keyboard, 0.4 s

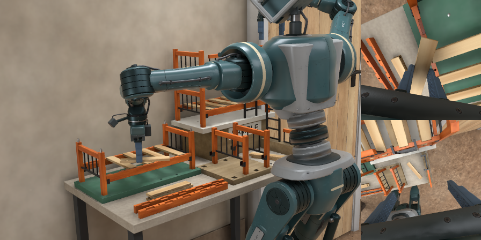R 370 124 1972, 0 100 -1, 80 0 61, 110. L -159 496 1558, 0 100 0, -7 0 100, 29. Base. Camera 1406, -1 23 97, 100 4 0

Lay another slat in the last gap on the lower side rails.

L> a45 r8 w19 e16 x11
